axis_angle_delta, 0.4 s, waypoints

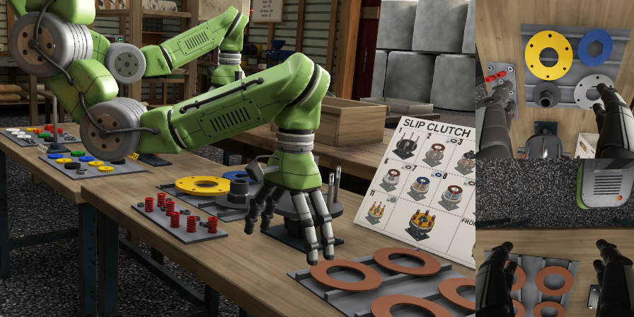R 318 -466 938, 0 0 -100, 0 100 0, 126, tips 18 -74 147, 18 74 147, -18 74 147, -18 -74 147. L 610 81 1037, 0 0 -100, 100 0 0, 126, tips 18 74 147, 18 -74 147, -18 -74 147, -18 74 147. Base. Camera -265 -1035 1250, 62 75 -22, 78 -63 6

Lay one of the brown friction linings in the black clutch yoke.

right position: 0.0 0.0 0.0; rotation: -0.58 -0.82 -0.02 0.1
left position: 0.0 0.0 0.0
base: 4.9 -2.7 0.0
